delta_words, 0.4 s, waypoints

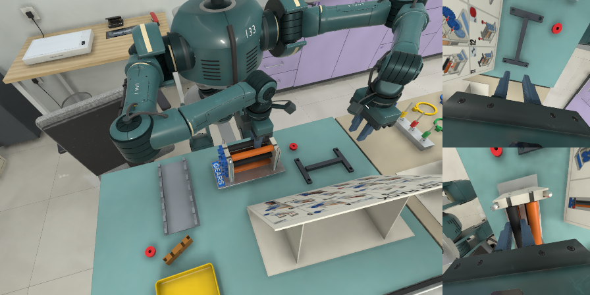R 70 542 429, 0 100 0, 26 0 -97, 19. L 360 505 415, 1 100 0, -25 0 97, 27. Base. Camera 661, -6 80 60, 100 7 0

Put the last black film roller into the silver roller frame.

R right 0 tipaway 0 open 15 L right 0 B500500500
